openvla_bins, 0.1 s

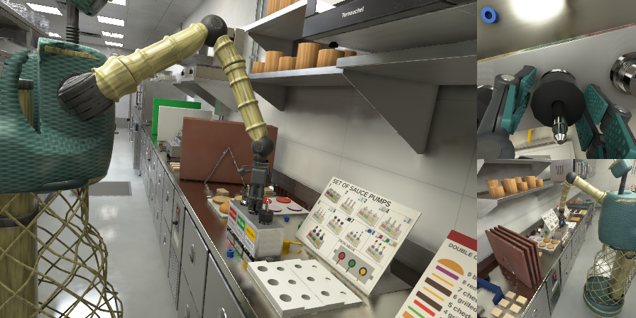R 69 177 1220, -10 98 19, 15 -17 97, 58. Base. Camera 544, 11 -98 -19

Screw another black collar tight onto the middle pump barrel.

128 128 128 128 129 128 147 128 128 128
